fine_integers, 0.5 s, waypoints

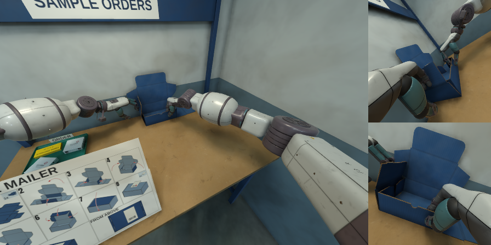R 925 147 59, 7 33 -94, 89 41 21, 0, tips 21 47 152, 29 63 154, 7 65 154. L 865 376 99, 42 -22 -88, -69 55 -47, 53, tips 21 -21 153, 29 -94 154, 6 -95 155. Base. Head 3 40. Camera 225 4 567, 77 4 -64, 5 -100 0
92505,14735,5867,-15798,-25387,-4848,0,2148,4703,15218,2926,6345,15440,682,6480,15405,86451,37584,9927,-12451,25044,-5668,5343,2113,-2088,15313,2950,-9435,15419,599,-9506,15469,0,0,0,513,6985

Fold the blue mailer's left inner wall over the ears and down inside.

92549,14747,5798,-15812,-25393,-4839,0,2639,7599,13938,2858,4331,14463,700,5367,14755,90091,33037,10684,-11113,25267,-5095,5466,2122,-2077,15315,2956,-9540,15406,597,-9567,15482,7,-4,-4,510,6984
